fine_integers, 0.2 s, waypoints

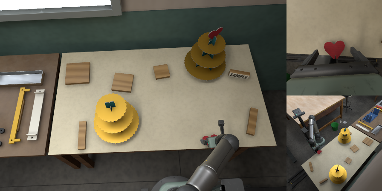R -159 -287 70, 4 -34 -94, -99 -12 0, 108. Base. Camera 181 51 1314, 1 -44 -90, -100 4 -3
-15874,-28684,7006,21533,-19185,3873,10805,0,0,0

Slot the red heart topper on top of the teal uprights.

-15841,-28867,6557,21546,-19162,3875,10805,19,0,0
